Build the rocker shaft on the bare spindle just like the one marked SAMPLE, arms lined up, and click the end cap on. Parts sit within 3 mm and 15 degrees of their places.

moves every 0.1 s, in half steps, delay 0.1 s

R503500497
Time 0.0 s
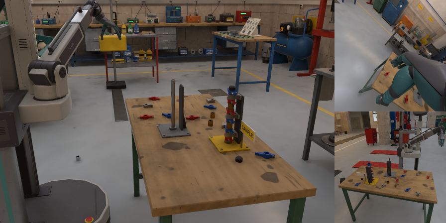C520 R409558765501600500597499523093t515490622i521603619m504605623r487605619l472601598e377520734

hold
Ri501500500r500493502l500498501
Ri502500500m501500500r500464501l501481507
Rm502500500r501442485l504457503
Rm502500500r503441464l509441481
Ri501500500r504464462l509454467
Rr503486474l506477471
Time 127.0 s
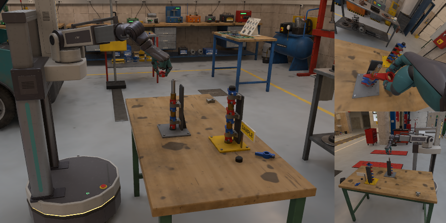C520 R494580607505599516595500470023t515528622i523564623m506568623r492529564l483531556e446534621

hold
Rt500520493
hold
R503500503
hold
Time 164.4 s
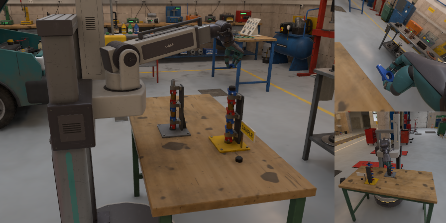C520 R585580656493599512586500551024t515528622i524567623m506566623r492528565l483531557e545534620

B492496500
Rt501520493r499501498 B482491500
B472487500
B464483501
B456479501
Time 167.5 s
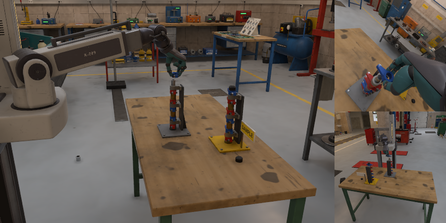C520 R508581611495599510590500543024t515527622i524567623m506566623r492529564l483531556e468535575

R498524504
R500522500
R503524497
R503526497
R501526499
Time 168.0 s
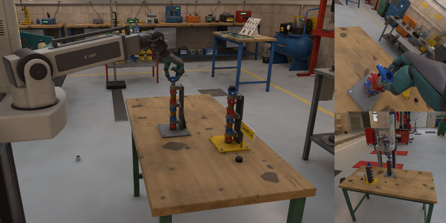C520 R507588613496599510591500542024t516527622i524567623m506566623r492529564l483531556e466541577

R501522499t501521492i498488497
R501514499
hold
hold
Rt501510497i499494499m500495498
Rt501500500i501500500m501500500r500500499
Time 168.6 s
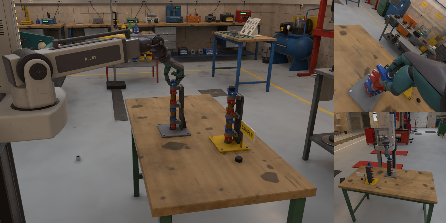C520 R507592613496599510591499542025t515527622i523567623m506567623r492529564l483531556e466545577

Rt500499500i500501500m500501500r500500499
Rr499500500
Rt499500500i499501500m500501500r499500500
Rt500499500i500501500m500501500r500500501l500500501
Rt500496500i500504500m500504500
Rm500504500
Rt500498500i500502500r500500503l500500502
Rr500501507l500500507
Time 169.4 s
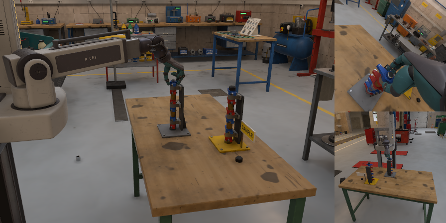C520 R507592613496599510591500542035t515522622i523572623m506572623r492529565l482531557e466545577

R503490497l500499508
R503472497l500500506
R505460490r499501503
R509458478r499501503l500501502
R516462458r500501503l500501502
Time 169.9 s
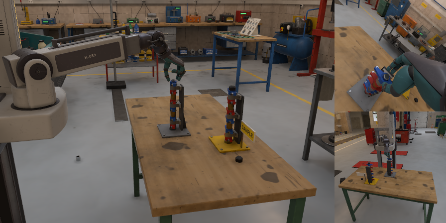C520 R507586612496599510591499542035t515522622i523572623m506572623r492530574l482531565e466541577

R525468436r500501503l500501502
R533484426501504501500l500501502
R540510428501512501500r500500502l500501504
R548538428501522501500
R559558422501530501500l500500501
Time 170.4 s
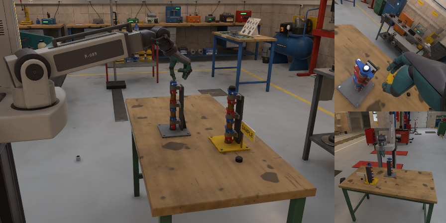C520 R515583596496599511593500537035t515522622i523572623m506572623r491531578l482532569e471536564

R566570415504534502500l500500501
R566574412504534502500
R567574411503536500500
R567574411504536499500
R566574412504536499500
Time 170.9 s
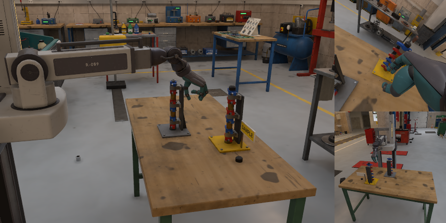C520 R532602573498599516600501507035t515522622i523572623m506572623r492531578l482532570e481551551

R566574412501536499500
R567574414501536499500
R567576411503538497500
R567576411503538497500
R566576412503536497500
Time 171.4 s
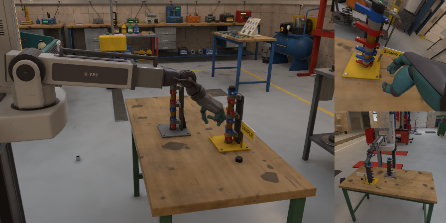C520 R549622550505598520597500474035t515522622i523572623m506572623r492531578l482532570e494568538

R566574415503536497500
R564572416503536497500
R555564427501530499500
R545550442500524497500
R531532463500516497500
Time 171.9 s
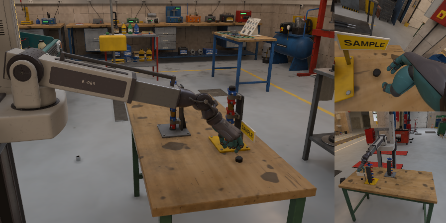C520 R565640529512597521585501447035t515522622i523572623m506572623r492531578l482532570e508584527

R513514485
hold
hold
hold
hold
R501500499500502500500
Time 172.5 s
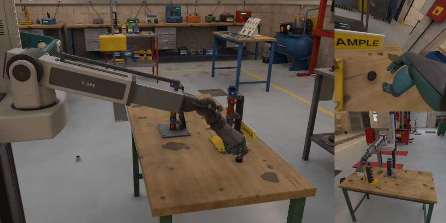C520 R567643526514597520582500443035t515522622i523572623m506572623r492531578l482532570e512588525

R500500500
R499500501
hold
hold
hold
R511506512t500497500i500504500m500504500
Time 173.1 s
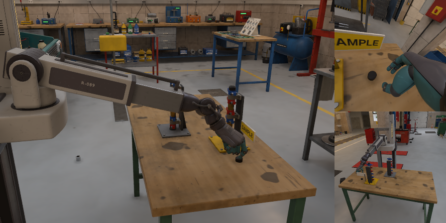C520 R567643526514597520582500442035t515522622i523572623m506572623r492531578l482532570e512588525

R522512526
R528520537t500497500
R529524541
R523530531
R513534518
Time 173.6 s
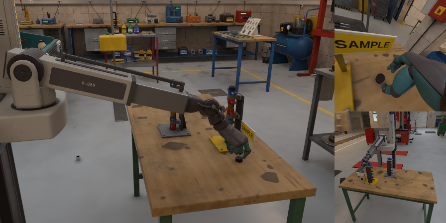C520 R572646533514597520582500442042t515519622i523576623m506576623r492531578l482532570e517592532

R504534507
R503528503
R500514500
hold
hold
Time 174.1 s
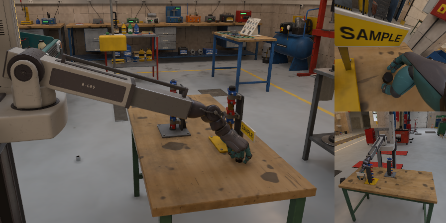C520 R574653535515597520582499442042t515519622i523576623m506576623r492531578l482532570e519598534

R501504499
Rt500503500i500498500m500499500
Rt500506500i500495500m500496500
R500504500t500509500i500492500m500492500
Rt500511500i500490500m500489500
Rt500510500i500491500m500488500
Rt500499500i500498500m500496500
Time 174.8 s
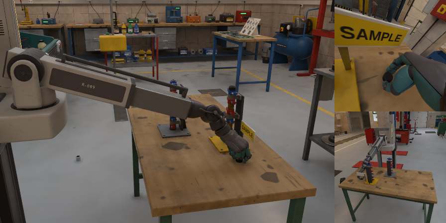C520 R574653535515597520582499442027t515527622i523568623m506570623r492531578l482532570e519598534

Rt501507497i499495499m500499499r500500498l501500499
Rt502516494i499491498m499495498r500499496l501499496
R499502499t503522492i499489497m499492497l502499496
R495482491t503520493r500499496l502499496
R489460485t503520493i498486497m500490497r500499496l502500496
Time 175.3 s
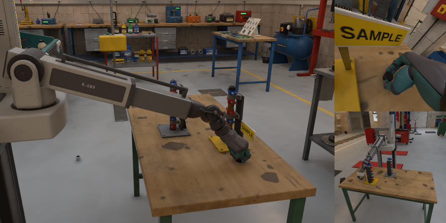C520 R574653535515597520582499442023t515530621i524567623m506568623r492530576l483532567e519598534

R479446484t502514496i498489498m500493498r500499496l501499496
R469444487500502500500m500494498r500499496l501499496
R454446512500506500500t502516494m500493497r500499496l500499496
R443444544501510501500t503519493i498488497m500492497r500499496
R432440565501512501500t503521492i498487497m500491497r500499496l500500498
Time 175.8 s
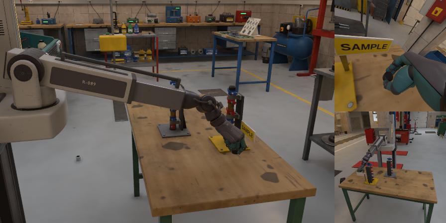C520 R567640534515597520581499441023t515529622i524566623m506567622r492529570l484530560e511586533

R425432572500512500500r500499496l500501498
R422430572500512500500r500500496
R422426572501514501500m499491497
R423426570501514501500
R423426570501512501500
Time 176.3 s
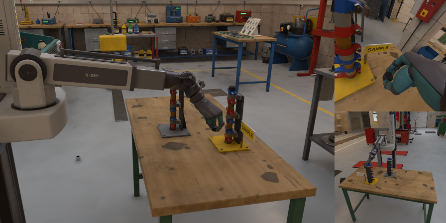C520 R547622552518597518573500432022t515530622i524566623m506567622r492528565l483531557e493571550

R422426572500512503500r500501498
R422426572500512503500
R423426573501514501500
R423428573501514501500
R422430577500514503500
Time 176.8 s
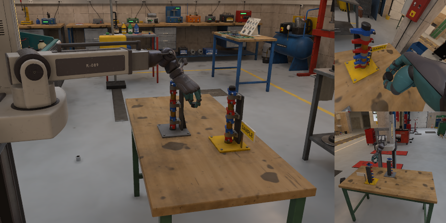C520 R527602570520597516564500423022t515530622i524566623m506567622r492529565l483531557e475554568

R424434580499514501500
R426440585500514503500
R427446586500514503500
R430454592500516503500
R438466592500516503500
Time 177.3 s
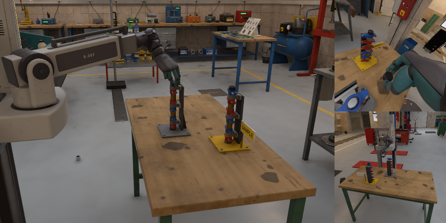C520 R506585592522597513553499415022t515530622i524566623m506567622r492529565l483531557e460540589

R450480581500512503500
R466492561501508501500
R484496533501506501500
R497498511
hold
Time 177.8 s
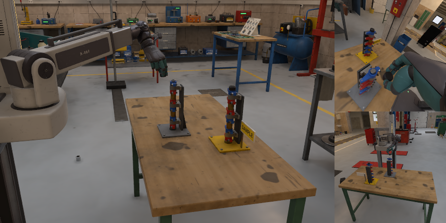C520 R494580610523597510544499410022t515530622i524567623m506567622r492529565l483531557e453536608

Rt504520493i498486496r500500498
R506500500
R524502502
R544504506500500503500
R555506509
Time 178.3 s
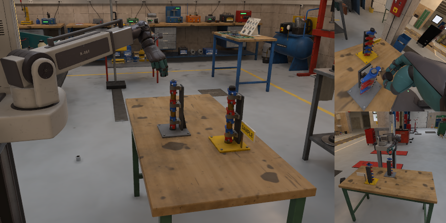C520 R495580611522597511544500410022t516529622i524566623m506567622r492529564l483531557e455536609

R555510509
R541516509
R522522507
R510522502
R504520499500498500500
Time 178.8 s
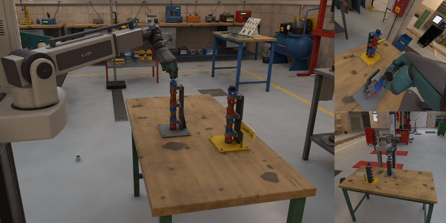C520 R506584614521597510544500410022t516529622i524566623m506567622r492529564l483531557e466538612

R500512497t501517494i498488497m500494498
Rt501514496i498489498m501495499
hold
hold
R501506499t502518494i498488497m500494497
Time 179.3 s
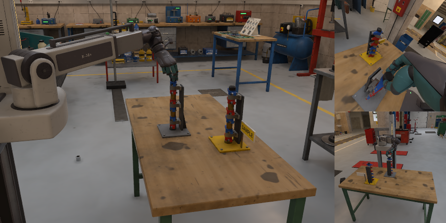C520 R507587614521597510544500410023t515529622i523566623m507567623r492529564l483531557e466541612

R503510500t503522492i498486497m499491497
R503514500t503525490i498485496m499490496
R501516499t504527489i498483495m499489496
R503520497t504530487i498481494m500487495
R504522499t504531486i497480494m500487495
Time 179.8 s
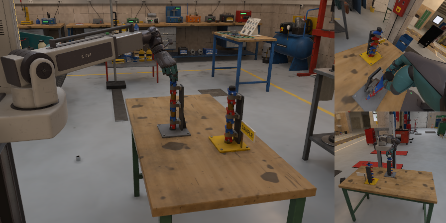C520 R506588614521597510544500410022t516529622i524566623m506566622r492529564l483531557e466542612

Rt503531486
Ri497483495m499487495
Rt502532485
hold
hold
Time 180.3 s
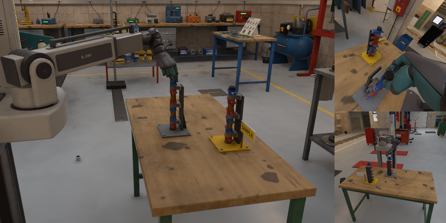C520 R506589613521597510544500410020t517529622i524565623m505565621r492529564l483531557e466543612

R503508500
R503504500
R503498500
R503494500
R504492499
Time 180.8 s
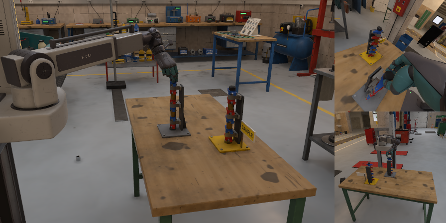C520 R506589614521597510544500410020t516530622i525565623m505565621r492529564l483531557e466542612

hold
R501494499
hold
Rt504529487i497483495m500487495
Rt502515495i498492498m500494498r500500499
Rt500499500i500501500m501500500r500500499l500500499
Rm500501500r499500500l500500499
Rr499500500l500500501
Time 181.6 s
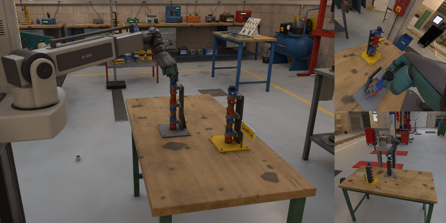C520 R507588614521597510544500410023t515529622i524567623m505566622r493529564l483531556e466542612

Rt500500499i500500499m500500499r500500501l500500501
Rt500499500i500501500m500501500r501500500
Rt500495500i500505500m500505500r500500501l500500502
Rt500491500i499509500m501511501r499501507l500501504
Rt500490500i499510500m501513501r499501506l500500506
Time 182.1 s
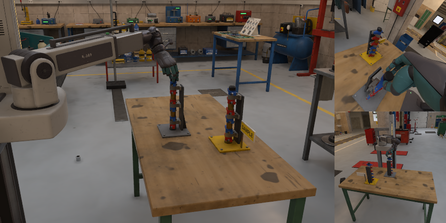C520 R507588614521597510544500410029t515526622i525569623m505570622r493529565l483531557e466541612

Rt500490500i499510500m501512501l500501509
Rt500493500i500507500m501508500r500502507l500501509
Rm501503500l500501506
Rr500501503l500500504
Rm500498500r500500502l500501502
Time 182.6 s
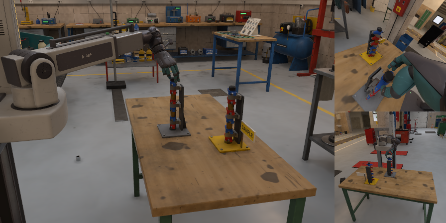C520 R507588614521597510544500410056t515513622i524583623m506585623r492531576l482532568e466541612

R499488496m500498500l500501502
R490470493
R470466485500502500500l500500501
R446480476500502497500
R432498467505508487500
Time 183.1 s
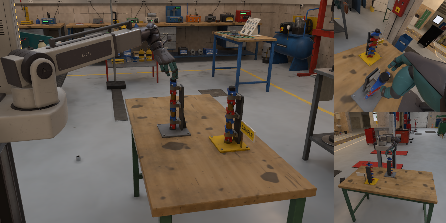C520 R503583612521597510544500410056t515512622i524583623m506583623r492531578l482533570e463537610

R429514462512518475500
R434524460514524465500
R438528462514528460500
R450524470512524462500
R463520477508520471500
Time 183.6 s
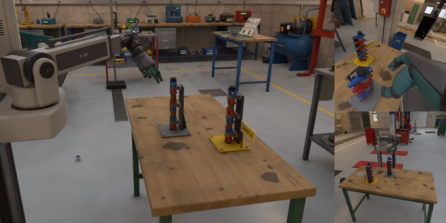C520 R486586603547587514529500404056t515512622i524583623m506583623r492531578l482532571e439545600

R478514485505514482500
R493506493
hold
hold
hold
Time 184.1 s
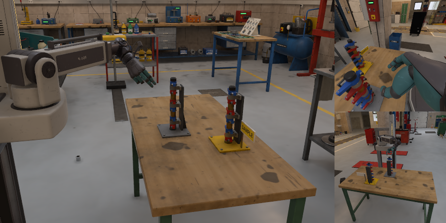C520 R481588600561578512519500402056t515512622i524583623m506583623r492531578l482532571e431551598

hold
hold
hold
hold
hold
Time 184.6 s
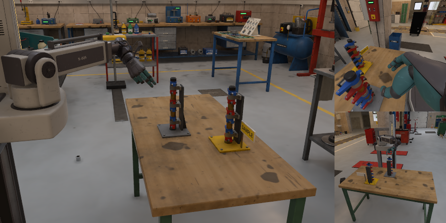C520 R481588600560579512519500402056t515512622i524583623m506583623r492531578l482532571e431551598

hold
hold
hold
hold
hold
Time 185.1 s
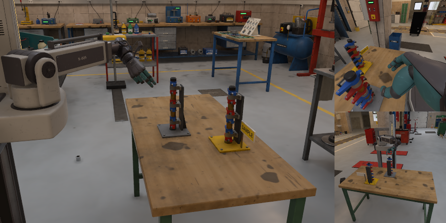C520 R481588600560579512519500402056t515512622i524583623m506583623r492531578l482532571e431551598

done
